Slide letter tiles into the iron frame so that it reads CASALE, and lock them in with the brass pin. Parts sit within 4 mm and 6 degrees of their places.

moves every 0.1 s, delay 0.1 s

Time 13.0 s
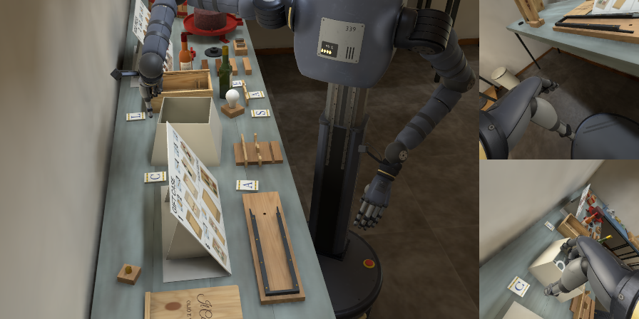C537 R427729617500600500481500598063t515494624i515600625m506543574r490540566l479539560e449651663 L600797568470595509529501596096t515512623i521394624m504394625r488393622l472396602e676706625

R501512495500518500500
R501511495500518500500
R501511495500518500500
R500512495499518500500
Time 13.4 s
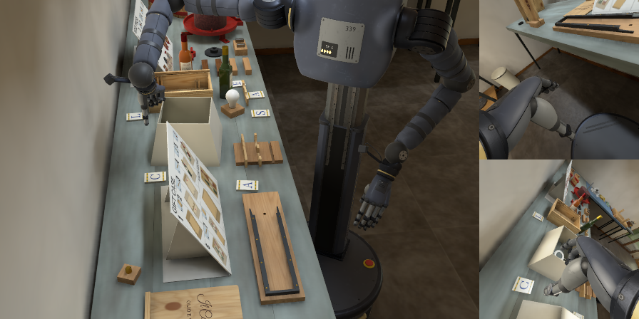C537 R428735615500600500513500599063t515494624i515600625m506543574r490540566l479539560e447654657 L600797568470595509529501596096t515512623i521394624m504394625r488393622l472396602e676706625

R500513495499518500500
R500513496500518499500
R500513497500517499500
R500513497500517500500
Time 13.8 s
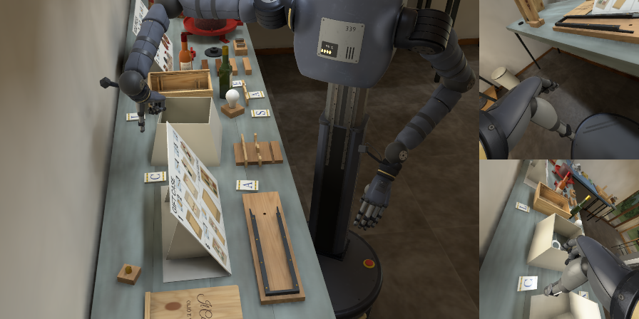C537 R428741613500600500539500592063t515494624i515600625m506543574r490540566l479539560e446657653 L600797568470595509529501596096t515512623i521394624m504394625r488393622l472396602e676706625

R499514497500518500500
R499515497500518500500
R498516498500518500500
R498517499500518500500
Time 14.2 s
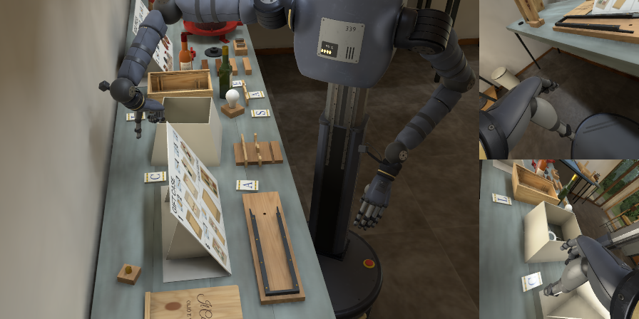C537 R427748612501600501564499577063t515494624i515600625m506543574r490540566l479539560e445660649 L600797568470595509529501596096t515512623i521394624m504394625r488393622l472396602e676706625

R498519499500518501500
R498521500500518501500
R498525499499518500500e499510489
R498528498499518500500e500510487
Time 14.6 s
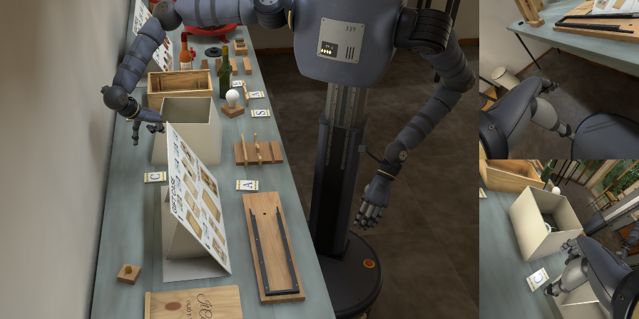C537 R426757612500600500581500559063t515494624i515600625m506543574r490540566l479539560e445664645 L600797568470595509529501596096t515512623i521394624m504394625r488393622l472396602e676707625

R499528495500518500500
R501527494500517500500
R502520492500517500500
R503511490500517500500
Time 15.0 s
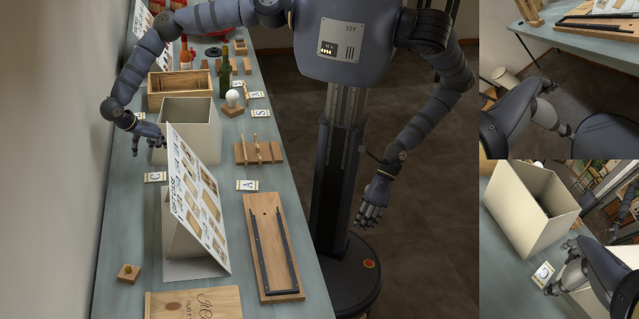C537 R426769609501600501595499532063t515494624i515600625m506543574r490540566l479539560e446671639 L600797568470595509529501596096t515512623i521394624m504394625r488393622l472396602e676706625

R504505491500514500500
R504501492499511500500
R503499494499509500500
R502498496500506500500
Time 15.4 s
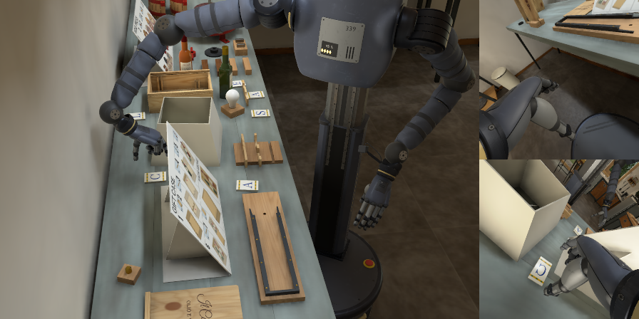C537 R428769606501600500599499517063t515494624i515600625m506543574r490540566l479539560e446672639 L600797568470595509529501596096t515512623i521394624m504394625r488393622l472396602e676706625

hold
R501500499500501500500
hold
hold
hold
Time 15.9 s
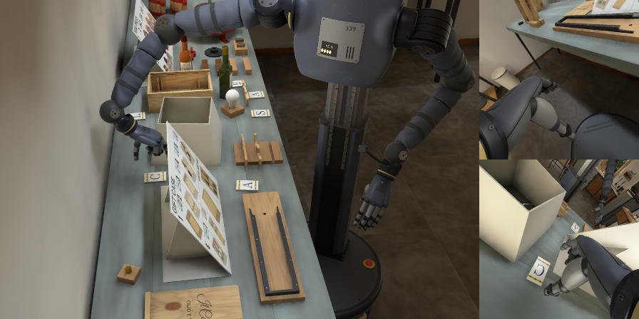C537 R428769605501600500599499514063t515494624i515600625m506543574r490540566l479539560e446672639 L600797568470595509529501596096t515512623i521394624m504394625r488393622l472396602e676706625

R499511502
R499524504
R499533505
R499536504
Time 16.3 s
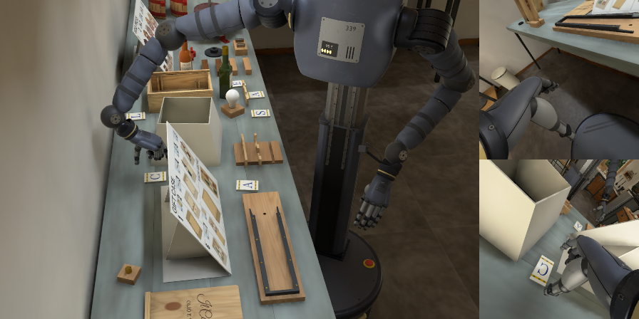C537 R428778607501600500599499514063t515494624i515600625m506543574r490540566l479539560e448679635 L600797568470595509529501596096t515512623i521394624m504394625r488393622l472396602e676706625

R500532502500500501500
R500526501
R500519501
R500513500
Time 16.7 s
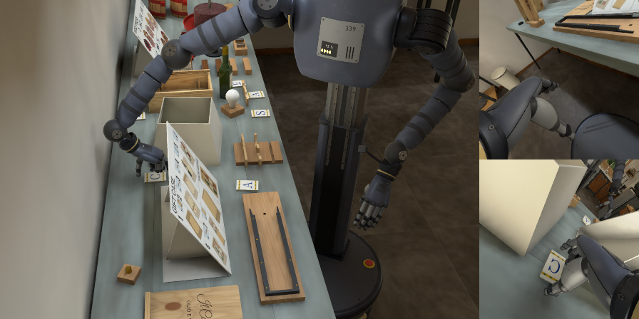C537 R428791607500600500599500514063t515494624i515600625m506543574r490540566l479539560e453690627 L600797568470595509529501596096t515512623i521394624m504394625r488393622l472396602e676706625

hold
R500502500
hold
hold
R500501500
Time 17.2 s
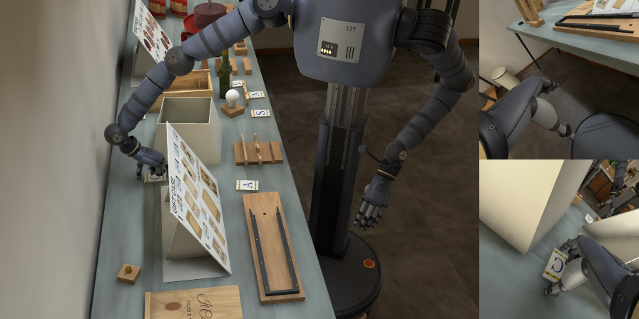C537 R428792607500600500599500514063t515494624i515600625m506543574r490540566l479539560e454692625 L600797568470595509529501596096t515512623i521394624m504394625r488393622l472396602e676706625

R500503500
hold
hold
hold
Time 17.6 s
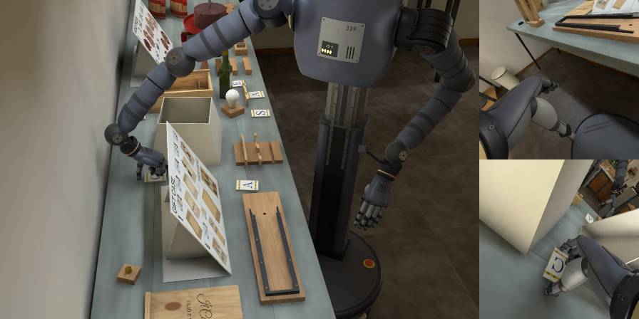C537 R428792607500600500599500514063t515494624i515600625m506543574r490540566l479539560e455692624 L600797568470595509529501596096t515512623i521394624m504394625r488393622l472396602e676706625

Rt500506501i500494501
Rt500513500i500486500
R500502499
R500503499t500512500i500487500
Rt500506501i500493501
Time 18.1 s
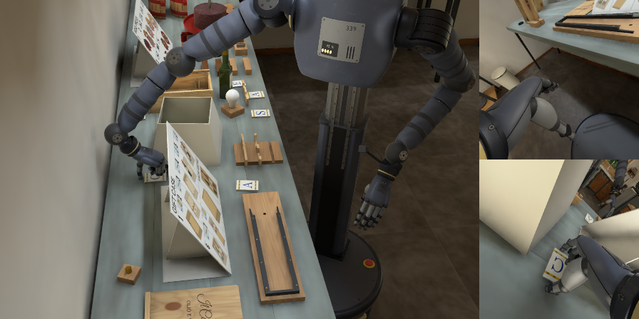C537 R428792607500600500599500514050t515502624i515591625m506543574r490540566l479539560e455692624 L600797568470595509529501596096t515512623i521394624m504394625r488393622l472396602e676706625

Rt500513501i500487501m500500497r500500497l500500498
Rt500519500i501481500l501500497
Ri501481499m500500497r500500497
Rt501518499m500500497r500500497l501501497
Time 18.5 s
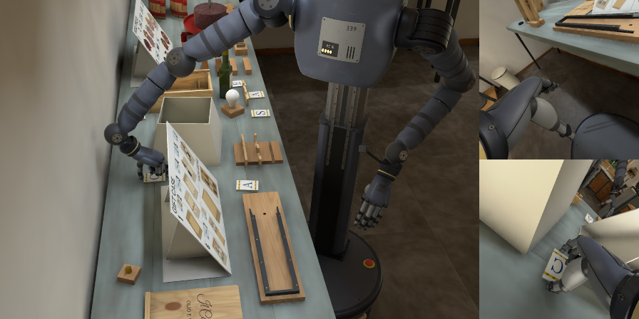C537 R428792607500600500599500514047t515504625i515589625m506543572r490540564l479539557e455692624 L600797568470595509529501596096t515512623i521394624m504394625r488393622l472396602e676706625

Rm500500497r500500497
Rm500500497r500500497l500500498
R501504500m500500497r500500497l500500498
hold
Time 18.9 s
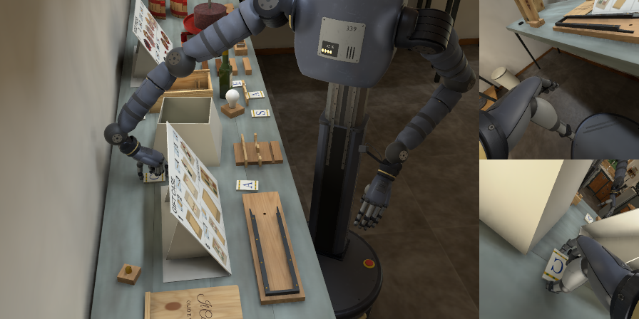C537 R428792607500600500599500514047t515504624i515589625m506544567r490540559l479540554e455692624 L600797568470595509529501596096t515512623i521394624m504394625r488393622l472396602e676706625

Rm500500497r500501497l500501498
hold
hold
R500491500m500501498r499501499l500501499
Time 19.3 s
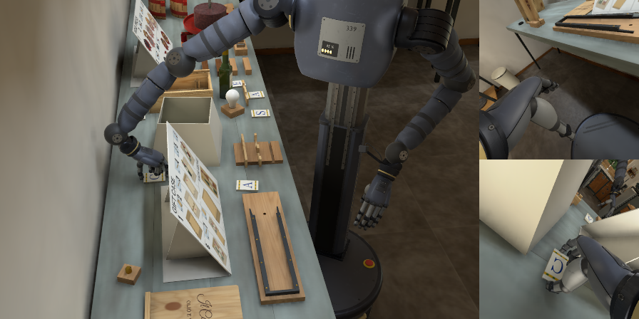C537 R428792607500600500599500514047t515504624i515589625m506544564r490541557l479541552e455692624 L600797568470595509529501596096t515512623i521394624m504394625r488393622l472396602e676706625

R501477502499501500500
R501461508499502500500
R505451512500503500500r500502499l500500499
R507447515500504500500
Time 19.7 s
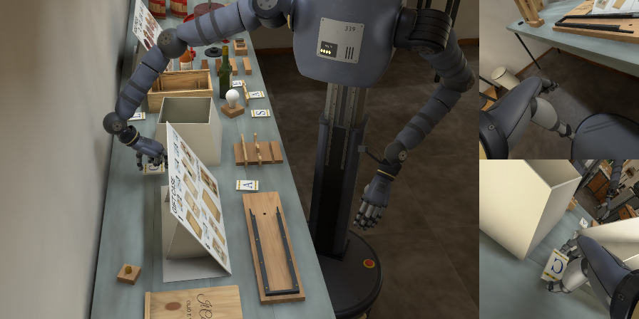C537 R428777610500600500599500512047t515504624i515589625m506545563r490542556l478542551e447676640 L600797568470595509530501596096t515512623i521394624m504394625r488393622l472396602e676706625

R509448516500505500500
R511449516500505499500
R513450516500504499500
R518452515500504499500
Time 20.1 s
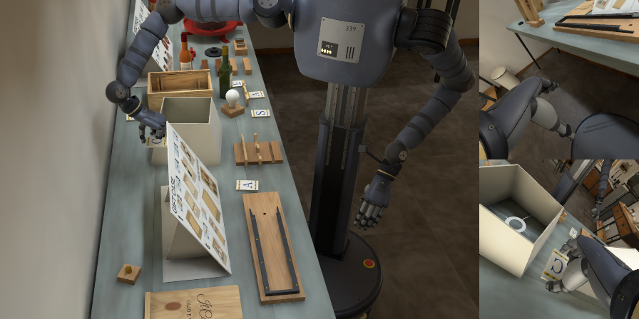C537 R433754617499600500600501505047t515504624i515589625m506545563r490543556l478542551e447656658 L600797568470595509529501596096t515512623i521394624m504394625r488393622l472396602e676706625

R524454513500504499500
R532460507500503499500
R539467500500502499500e514477525
R545478491e511487518
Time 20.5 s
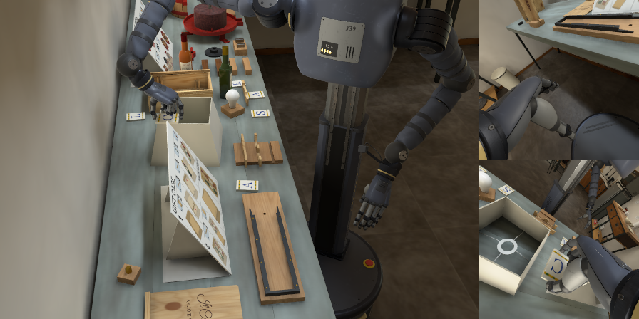C537 R447736621499600500600501500047t515504624i515589625m506545563r490543556l478542551e453643671 L600797568470595509529501596096t515512623i521394624m504394625r488393622l472396602e676706625

R548488484500499499500
R548497478
R547502473500498499500
R544505468
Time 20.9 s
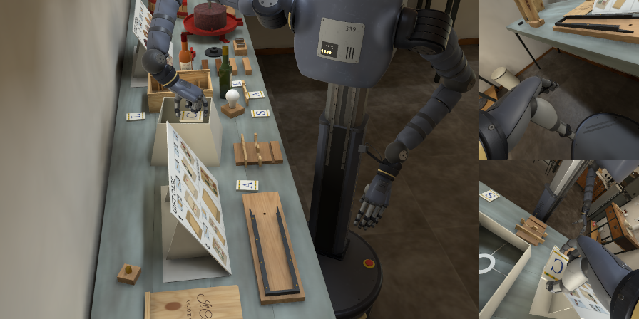C537 R470734610500600500600500503047t515504624i515589625m506545563r490543556l478542551e453643671 L600797568470595509529501596096t515512623i521394624m504394625r488393622l472396602e676707625

R541507465500498500500
R539508463500498500500
R536508460499498499500
R534509459499498499500
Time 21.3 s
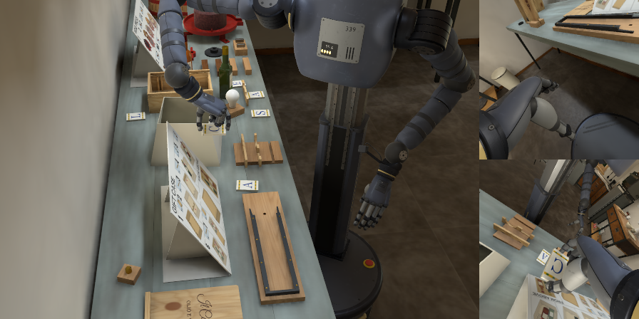C537 R487738593500600500600500506047t515504624i515589625m506545563r490543556l478542551e447655659 L600797568470595509529501596096t515512623i521394624m504394625r488393622l472396602e676707625

R533509458e492531457
R532509457500499500500
R531509456500498500500
R530510456499498500500t500518500i502482500
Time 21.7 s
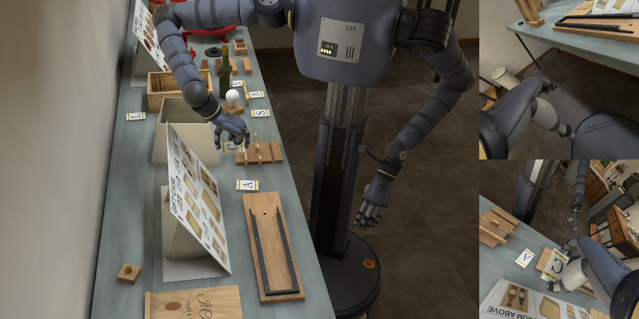C537 R501742574500600501600500508047t515504624i515589625m506545563r490543556l478542551e445669638 L600797568470595509529501596096t515512623i521394624m504394625r488393622l472396602e676706625

R530511456
R529513457499499500500
R529516458500498500500
R527523460
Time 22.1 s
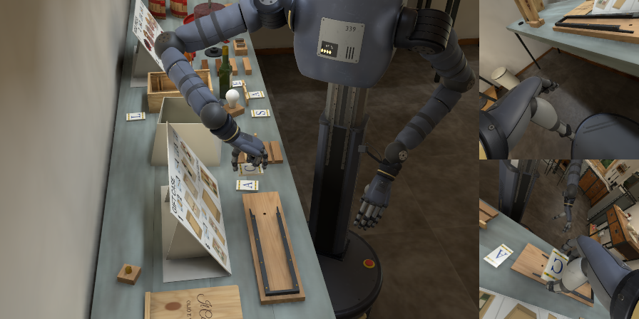C537 R514749554500600501599500511047t514504625i516589625m506545563r490543556l478542551e450681616 L600797568470595509529501596096t515512623i521394624m504394625r488393622l472396602e676706625

R525529464499499500500
R520536471499499500500e522520467
R515540478499499500500
R509539486
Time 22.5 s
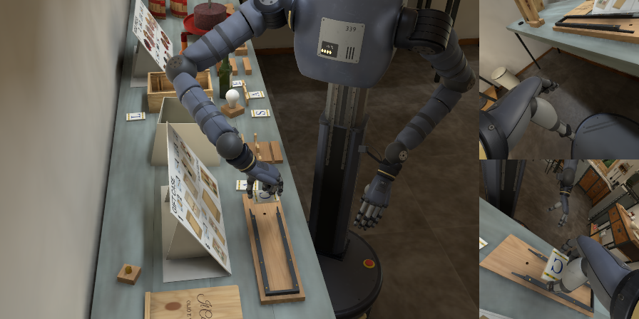C537 R523765542500600501599500512047t514504625i516589625m506545563r490543556l478542551e461690601 L600797568470595509529501596096t515512623i521394624m504394625r488393622l472396602e676706625

R505534493
R502525497
R501516499
R500509500
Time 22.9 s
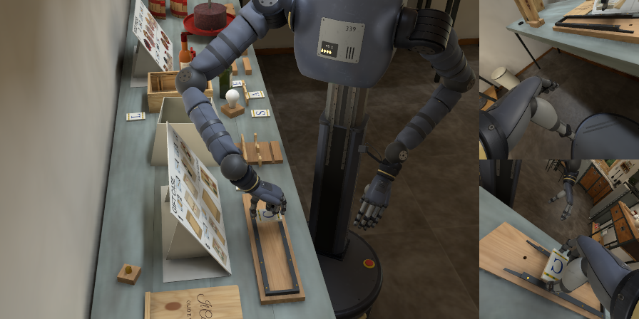C537 R524775541500600500599500512047t514504625i516589625m506545563r490543556l478542551e466696598 L600797568470595509529501596096t515512623i521394624m504394625r488393622l472396602e676706625

Rt502518499i500483499
hold
R500500500
hold
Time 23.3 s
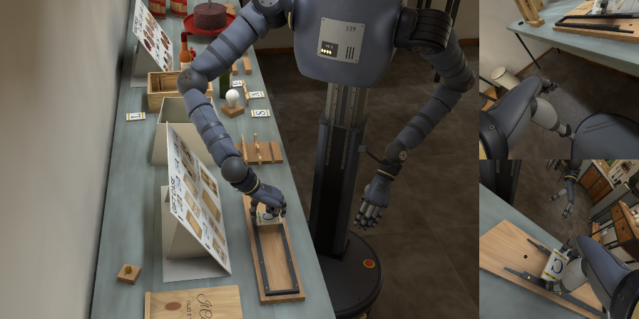C537 R523776541500600500599500512047t515504624i515589625m506545563r490543556l478542551e466696598 L600797568470595509529501596096t515512623i521394624m504394625r488393622l472396602e676706625

hold
R499501512
R497502524
R495504535500501499500
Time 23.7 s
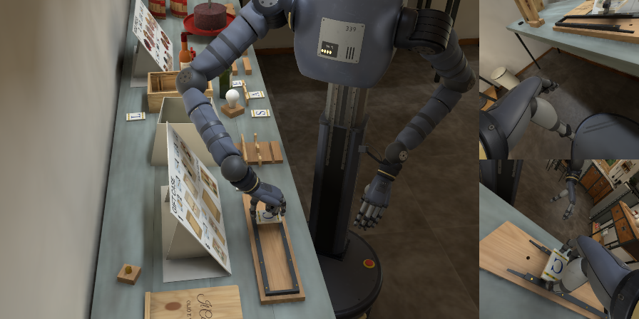C537 R523777548500600500599500512047t515504624i515589625m506545563r490543556l478542551e464696602 L600797568470595509529501596096t515512623i521394624m504394625r488393622l472396602e676706625

R494505540
R495507541500501500500
R496507538501501500500
R496508534
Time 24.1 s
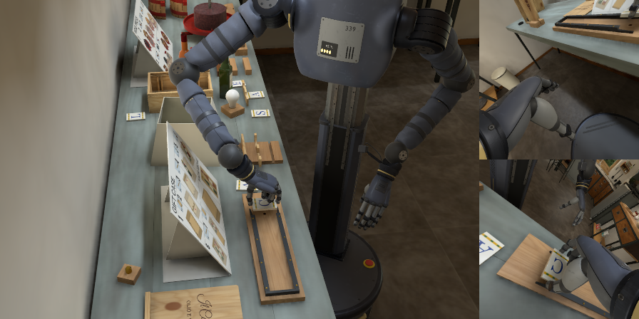C537 R520780565501600500599499510047t515504624i515589625m506545563r490543556l478542551e458695615 L600797568470595509530501596096t515512623i521394624m504394625r488393622l472396602e676706625

R496509528
R497511518
R499513510
R500511504
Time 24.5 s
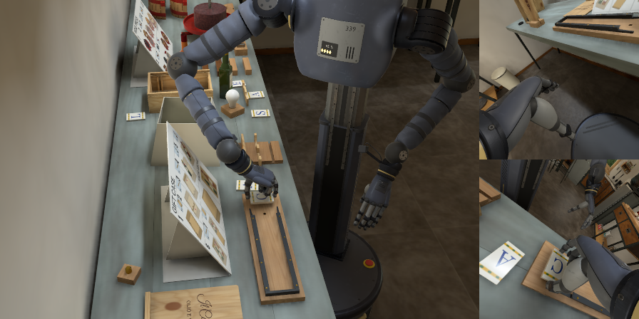C537 R519785573501600501599499510047t516504624i515589625m506545563r490543556l478542551e457695621 L600797568470595509529501596096t515512623i521394624m504394625r488393622l472396602e676706625

R500508501
R500505500
R500503500500501500500t500513500i501487500
R500500500t500504500i500496500
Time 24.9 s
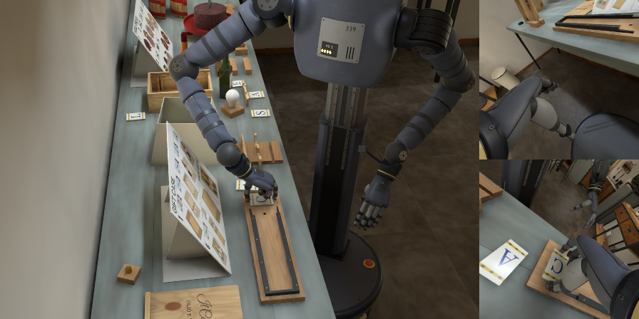C537 R519787573501600500600499509048t515504624i515589625m506545563r490543556l478542551e458696621 L600797568470595509529501596096t515512623i521394624m504394625r488393622l472396602e676706625

R500498500t500499500i500501500
R500498500t500498500i500502500
Rt500497500i500503500
Rt500496500i500504500
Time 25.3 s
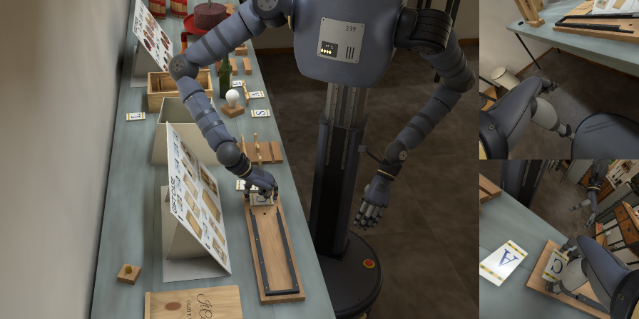C537 R519786573501600500600499509052t515501624i515591625m506545563r490543556l478542551e458696621 L600797568470595509529501596096t515512623i521394624m504394625r488393622l472396602e676706625

Rt500494500i500507500m500499505r500498504l501499504
Rm500500506l500499503
Rm500500507r500498507l501498506
Rm500500506r500500504l500499503
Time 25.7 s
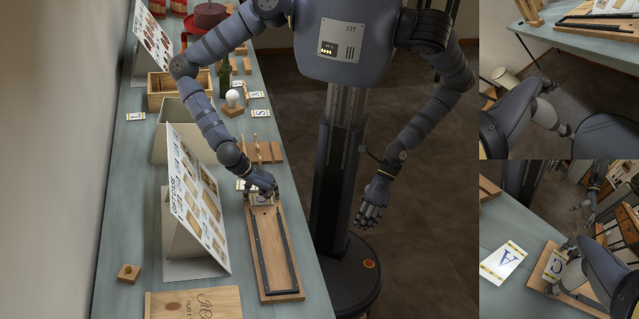C537 R519786573501600500600499509061t515496624i515598625m506544569r490541560l478540555e458696621 L600797568470595509529501596096t515512623i521394624m504394625r488393622l472396602e676706625

R499500505m500499505r500500504l500500503
R498501514l500500502
R502501520r500500502l501499502
R508500521l501500501
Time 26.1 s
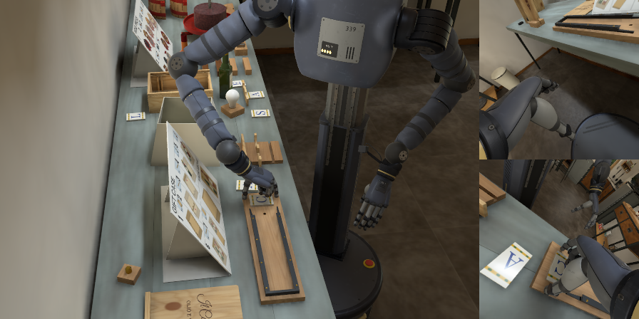C537 R520787579501600500600499509060t515495624i515598625m506543574r490541565l479539559e457695625 L600797568470595509529501596096t515512623i521394624m504394625r488393622l472396602e676706625

R514500516r500499501l501500501
R522501509r500499501l500500501
R524501501
R520500494
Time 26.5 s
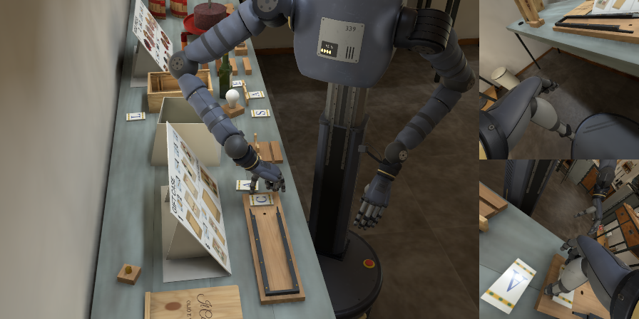C537 R529787582501600500600499509061t515495624i515598625m506543574r490540566l478539560e458697625 L600797568470595509529501596096t515512623i521394624m504394625r488393622l472396602e676706625

R514500486
R508500478e507505480
R504500473i500499500
R503500471t499501500
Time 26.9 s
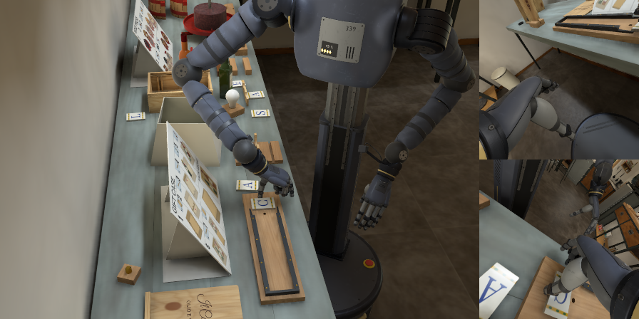C537 R532787574501600501600499509060t516495624i515598625m506543574r490540566l478539560e461700617 L600797568470595509529501596096t515512623i521394624m504394625r488393622l472396602e676706625

R503499471t498501500
R503500472
R503500475
R503500480
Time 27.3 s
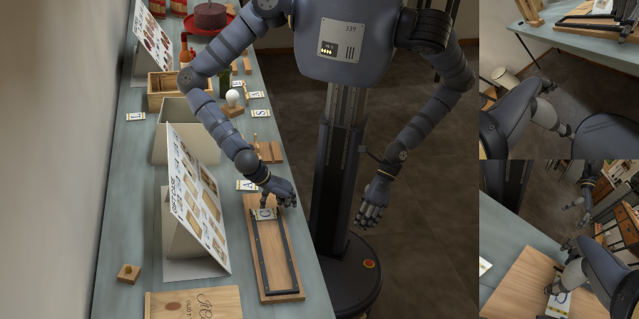C537 R533787560501600501600499509059t515496624i515597625m506543574r490540566l478539560e465702609 L600797568470595509529501596096t515512623i521394624m504394625r488393622l472396602e676706625

R502500486
R500500492
R500500497
hold
